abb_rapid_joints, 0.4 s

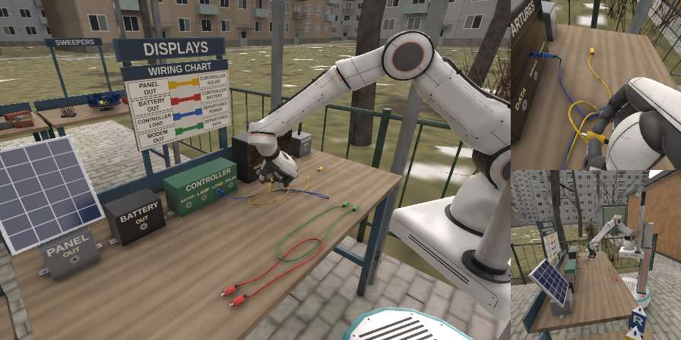R joints -53 44 85 -58 77 143, 555 419 73, 35 20 -92, 13 -98 -16, 0, tips 25 51 154, 26 80 157, 9 64 89, -14 61 80, -31 59 72. Torso joints 537. Base. Camera -318 756 594, 85 -27 -44, -30 -95 -1
MoveAbsJ [-53.4,43.9,85.0,-58.4,77.1,142.8], vmax, fine, tool0;
g_MoveTo 0.0;
Set_thumb [24.7,50.9,154.3];
Set_index [25.8,79.9,156.8];
Set_middle [9.1,64.3,89.0];
Set_ring [-14.2,60.6,79.7];
Set_little [-30.8,59.2,72.2];
Set_torso [536.5];
Set_base [0.0,0.0,0.0];

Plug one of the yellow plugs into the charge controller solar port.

MoveAbsJ [-56.5,49.9,79.1,-58.1,65.7,138.9], vmax, fine, tool0;
g_MoveTo 0.1;
Set_thumb [25.7,59.6,150.5];
Set_index [27.5,70.2,151.9];
Set_middle [9.1,64.4,89.0];
Set_ring [-14.9,60.3,79.9];
Set_little [-30.2,59.1,72.1];
